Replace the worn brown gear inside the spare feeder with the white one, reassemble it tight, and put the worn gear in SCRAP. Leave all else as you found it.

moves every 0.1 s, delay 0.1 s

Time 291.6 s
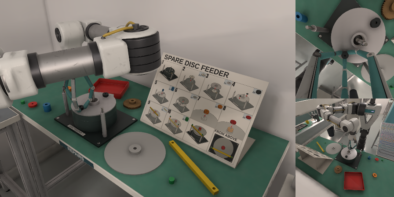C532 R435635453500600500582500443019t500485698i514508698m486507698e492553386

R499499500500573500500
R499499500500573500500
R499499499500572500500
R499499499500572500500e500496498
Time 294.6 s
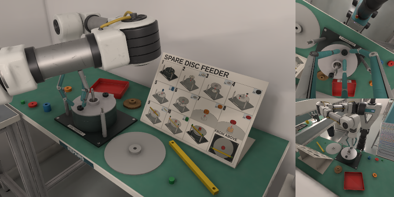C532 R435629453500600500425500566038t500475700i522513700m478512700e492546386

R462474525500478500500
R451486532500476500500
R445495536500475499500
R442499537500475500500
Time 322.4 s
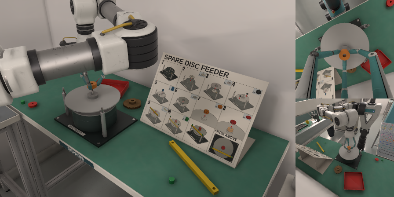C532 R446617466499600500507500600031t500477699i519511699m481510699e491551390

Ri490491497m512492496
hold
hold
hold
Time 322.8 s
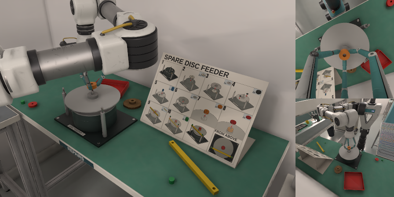C532 R446617466499600500507500600031t500477699i520510699m482510699e491551390

Ri488492496m511492496
R497498500
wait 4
R499501500
R499503501
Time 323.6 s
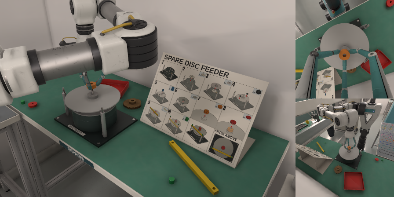C532 R445617466499600500507500600031t500477699i519510699m481510699e491551390

R499506501
R499507501
R498509500
R498509500
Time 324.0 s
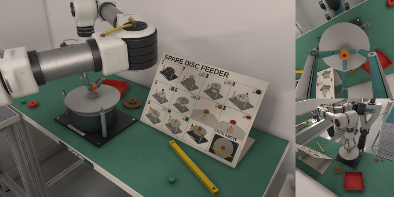C532 R445619466499600500507500600031t500477699i519510699m481510699e491552390

R498510499500500499500
R499509500t500510498m510491496
R499506500
hold
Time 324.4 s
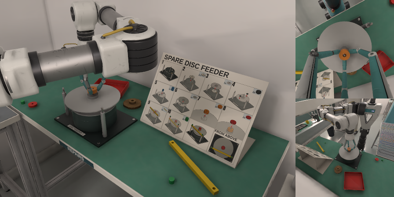C532 R446623466500600500507500600031t500477699i519510699m481510699e491553390

hold
hold
R498502500
R498504500t500508498i492494497m508494497
R498505499t500503499i497498499m503498499
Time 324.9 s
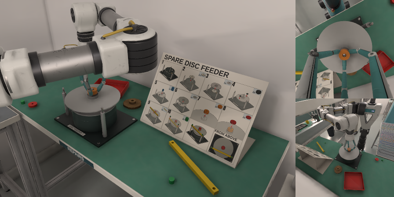C532 R445623466500600500507500600031t500477699i519510699m481509699e491554390

R499503500t500499500i501500500m499500500
Rt500499500i501501500m499501500
R499500500t500498500i502501500m498501500
Rt500498500i502501500m498501500
Rt500494500i505503500m494503500
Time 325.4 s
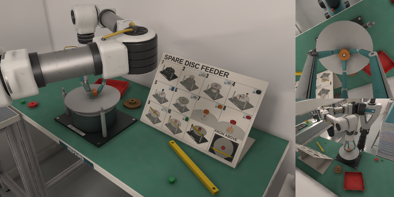C532 R446625466500600500507500600036t500475699i521511699m479511699e491555390

Ri506504500m494504500
Rm495504500
hold
R498496500
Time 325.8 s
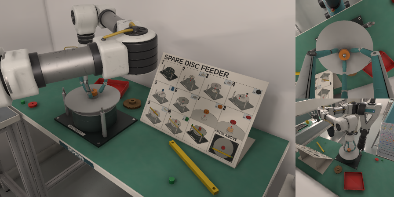C532 R446625466500600500507500600049t500469699i527515699m473515699e491555390

R498487499
R498476500t500499500i501501500
R495465501500499500500
R489462503500497500500
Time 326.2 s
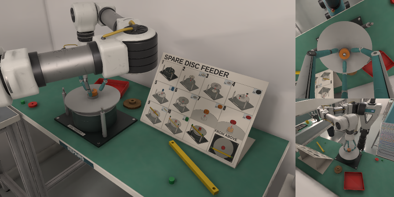C532 R446622466500600500507500600051t500468699i528516699m472515699e491553390

R476466507500495500500m500501500
R462476512500494500500
R450492517500494500500
R442504520500493500500e477498542
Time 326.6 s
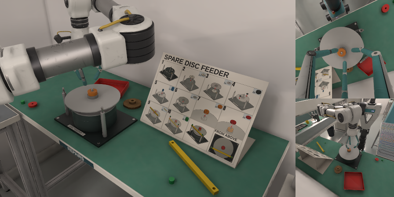C532 R440611468500600500502500600052t500468699i528516699m472516699e488548395

R438512521500493500500e473501545
R437515521500493500500
R437517520500493500500
R438519520500493500500
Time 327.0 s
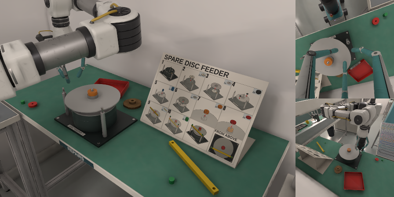C532 R420614475500600499495501600052t500468699i528516699m472516699e480548411

R441525520501493500500
R444532519501493500500
R447538517501493500500
R448540517501493501500
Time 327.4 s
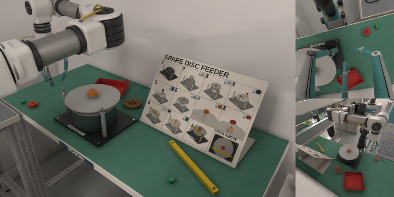C532 R401622482500600499486501599052t500468699i528516699m472516699e468552425

R448541516500493501500
R450540516501493500500
R453537515501493500500
R458534514501493500500
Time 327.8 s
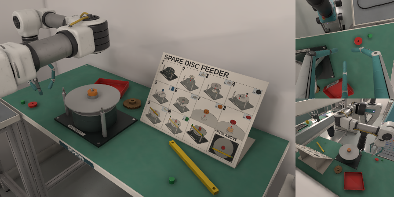C532 R384635488500600499479501598052t500468699i528516699m472516699e455559436

R464528512501493500500
R471523509501493500500
R479516506501493500500
R485510504500494501500
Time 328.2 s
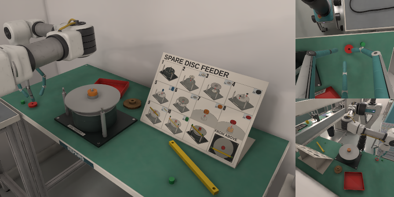C532 R372646493500600499471501596052t500468699i528516699m472516699e444565442

hold
R496502501500498500500
hold
hold
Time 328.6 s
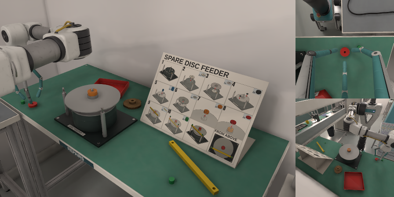C532 R368649494500600499466501594052t500468699i528516699m472516699e441567443

hold
hold
hold
R500499499
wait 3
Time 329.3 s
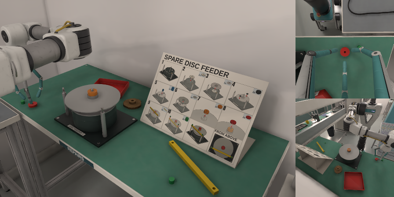C532 R368649494500600500465500594052t500468699i528516699m472516699e441567443

R499506500
R499512500
R499517499
R499517499
R499515499
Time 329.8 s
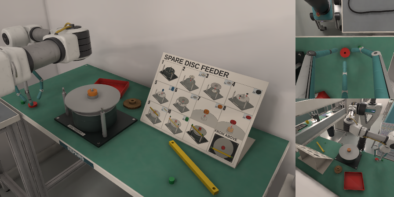C532 R368652494500600499465501594052t500468699i528516699m472516699e440568443

R499512500t500502500i498499500m502499500
R499508500t500508500i493496500m506496500
R499505500t500501500i499499500m501499500
Rt500505499i493496499m507496499
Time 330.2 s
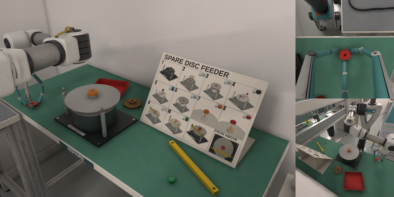C532 R368657494500600499465501594047t500471699i526515699m475515699e440571443

Rt500502500i498499500m501499500
Ri496498501m503498501
Rt500503501i497499501m503498501
Rt500501500i499500500m501500500
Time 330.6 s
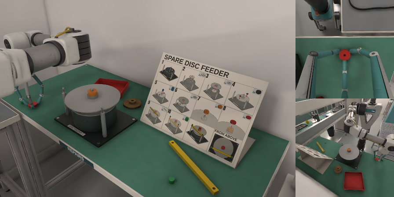C532 R368657494500600500465500594038t500475699i522512699m478512699e440571443

Rt500506498i491495497m508495497
R499498499500501500500t500512496i483491494m516491494
R500494499500502500500t500516495i480488493m520489493
R502486498500504500500
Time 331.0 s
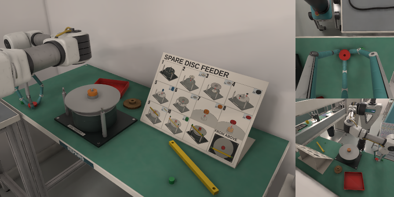C532 R368657494500600500466500594034t500477699i520512699m480511699e440571443

R505479497500504500500t500514496
R514471494500505500500m518488494
R527464490500505500500
R537459486500505500500
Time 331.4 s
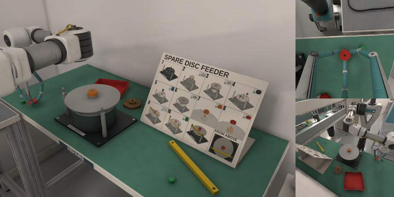C532 R370652493500600500470500595032t500477698i519512699m481512699e443568442

R545456484500505500500
R547455482500505500500
R548455482499505500500
R548455482499504499500
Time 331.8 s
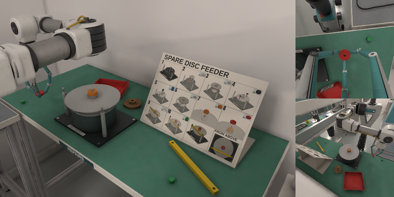C532 R384638488499600500475499597032t500477698i519512699m481511699e456560435

R548456482499504499500
R548458482499505499500i483487493
R551463481499505500500
R554469480499505500500
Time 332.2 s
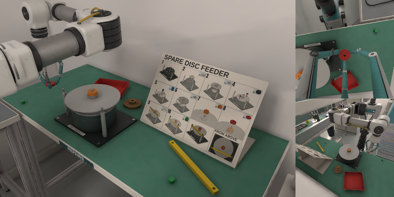C532 R401623482500600500480500598032t500477698i519512699m481511699e468552425

R558474479500505500500
R559478478500505499500
R560480478500505499500e531492453
R558484479499504499500e527493454
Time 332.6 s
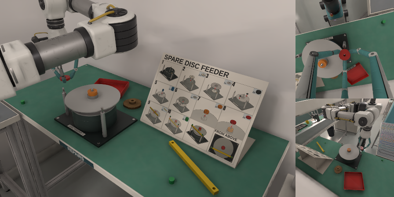C532 R420614475499600500486499599032t500477698i520511699m481511699e480549410

R555489480499504500500
R547499482499505500500
R536509486499505500500m517488494
R524516491500505499500
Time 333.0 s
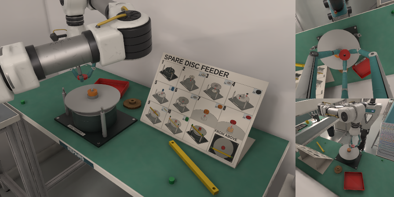C532 R439610468499600500491500600032t500477698i520511699m481511699e488548395

R512517495
R505513498500502499500
R500508500
R499504500
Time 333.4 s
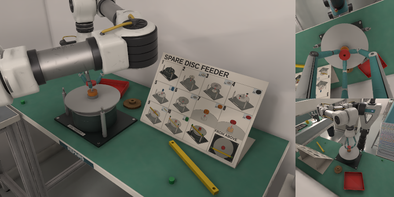C532 R445615466500600500496500600032t500477698i520511699m481511699e491551390

hold
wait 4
R498499500
R497498500m516487494
hold
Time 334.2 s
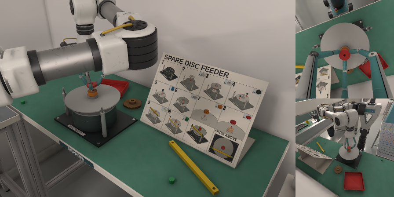C532 R446617466500600500496500600032t500477698i520511699m481511699e491551390

hold
hold
hold
R498501500
R498502500
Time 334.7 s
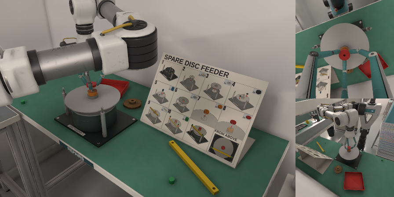C532 R445617466500600500496500600032t500477698i519511698m480510699e491551390

R498504500i484487494m517489494
R499505500
R499506500
R499506500
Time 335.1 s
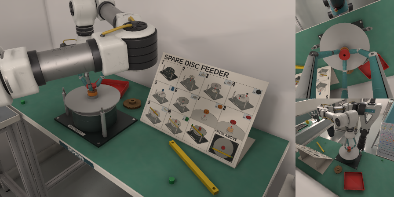C532 R445618466500600500496500600032t500477698i520511699m481511699e491552390

R498504500
hold
hold
hold
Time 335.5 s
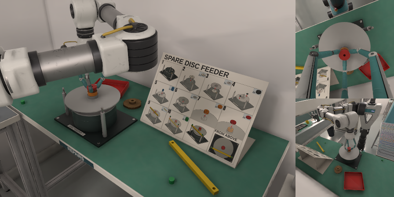C532 R445620466500600500496500600032t500477698i520511699m481511699e491553390

R498499499500524500500
R498499499500547500500t500515496m517487494e501497497
R498499499500565500500
R498499499500570500500
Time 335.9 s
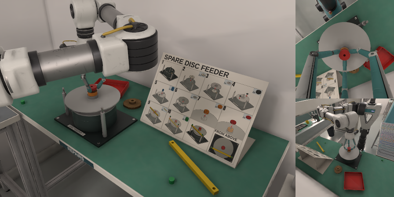C532 R445620466500600500517500598032t500477698i520510699m481511699e491552390

R498499500500572500500
R498499500500573500500
R497499500500574500500e501497497
R497499500500573500500
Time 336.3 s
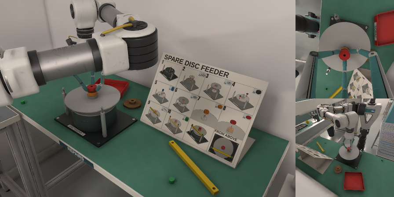C532 R446620466500600500589500546032t500477698i520511699m481511699e491551390

R497499500500573500500
R497499500500573500500m516486493e501496497
R498499501500573500500
R498499501500573500500
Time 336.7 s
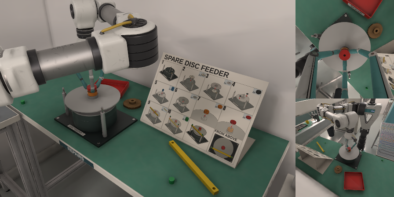C532 R445620465500600500593500464033t500477698i520511699m481511699e491550390

R498499501500573500500
R498499501500573499500e501494497
R498499501500573499500
R498499501500573499500
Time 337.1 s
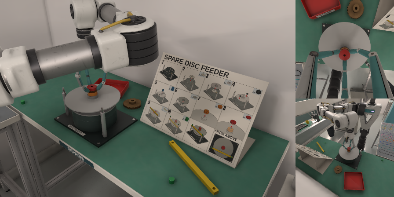C532 R445620465500600500536500407032t500477698i520511699m481511699e491549390

R499500501501572500500
R499499501501572500500e500495497
R499499501500573500500
R499499501500573500500
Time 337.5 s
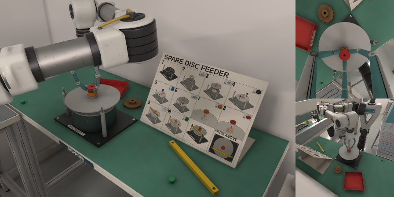C532 R445620465500600500465500406032t500477698i520511699m481511699e491547390

R500499501500573500500
R500499500500573499500e499494499
R500499500500573499500
R500499500500573500500
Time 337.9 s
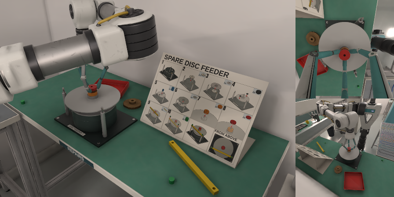C532 R445620466500600500404500474032t500477698i520511699m481511699e490545390

R500499500500573500500
R500499499500571500500t500511497i487491496m511489496e500493497
R499499499500561500500t500504499i496497499m504496499
R499500499500548500500t500499500i501500500m499500500
